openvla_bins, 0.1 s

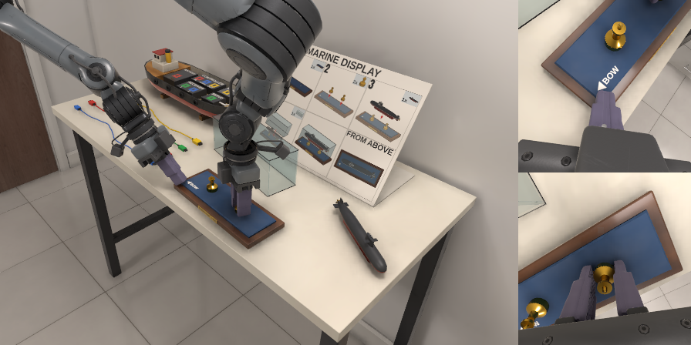R -40 72 945, -2 82 57, 38 53 -76, 25. L -192 14 1031, 54 78 33, -30 54 -79, 0. Base. Camera 636, 2 -82 -57

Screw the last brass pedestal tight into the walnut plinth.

128 128 128 127 161 151 1 128 128 128 128 128 128 0 128 128 128
